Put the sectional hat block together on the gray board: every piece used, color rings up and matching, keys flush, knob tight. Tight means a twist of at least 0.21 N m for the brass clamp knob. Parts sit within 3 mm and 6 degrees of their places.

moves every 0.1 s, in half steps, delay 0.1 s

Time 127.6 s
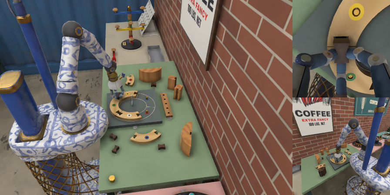C542 R448747533507599508540504409014t500485646i514508646m488507646e410615503

R501506498m516490490
hold
R500502500t500513494i484491490m515491491
hold
R499500502
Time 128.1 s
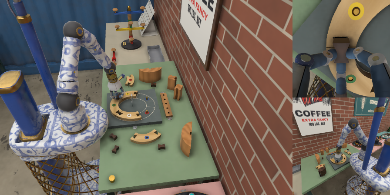C542 R448749533508599509540505409014t500485646i514508646m488507646e411616503

R499500502500498500500
hold
R502500501496500502500
R502500501491500505500
R502502504488500508500
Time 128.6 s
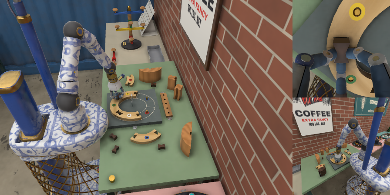C542 R448749534507600507541504409014t500485646i514508646m488507646e410617505

R503504505487500510500
R503504503489500507500
Rt500515492i483489489m518490489
Rt500517491i481487487m520489487
Rt500518490i479486486m522488485
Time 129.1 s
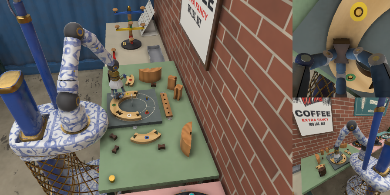C542 R448749534501600499541498409014t500485646i513508645m488507646e409619508

Ri480487487m521488486
Rt500509496i490493494m510494494
Rt500499500i499500500m500500501
Ri501500500m499500500
R500500500t500498500i501501500m499501500
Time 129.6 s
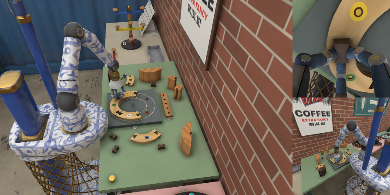C542 R448750534501600499541498409016t500484646i515508646m487507647e409620508

Rt500498499i502501499m498501499
Rt500497500i502501500m497502500
Ri502501500m497501500
Rm497502500
R500490500t500499500
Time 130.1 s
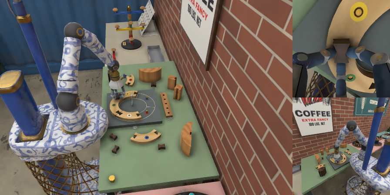C542 R448750534501600499541498409023t500480646i517510646m483509646e409620508

R500476500t500499500
R500472500t500499500m499501500
R498478499
R505488504
R513494513500500503500t500499500
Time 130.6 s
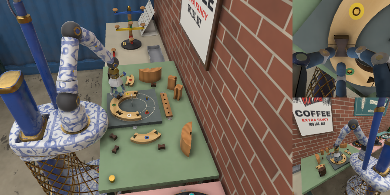C542 R448744534501600499541499409025t500479646i518510646m482510646e407617505

R514500514i501501500
Ri501501500
Ri501501500
hold
Rt500504500i497498500m504498500
hold
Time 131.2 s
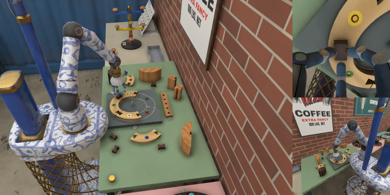C542 R450744536500600499541499409027t500478646i519511646m482510646e409618506

Rt500504500
Rt500504500i497498500m504498500
Rt500504500i497498500m504498500
Rt500504500m504498500
Rt500504500i497498500m504497500
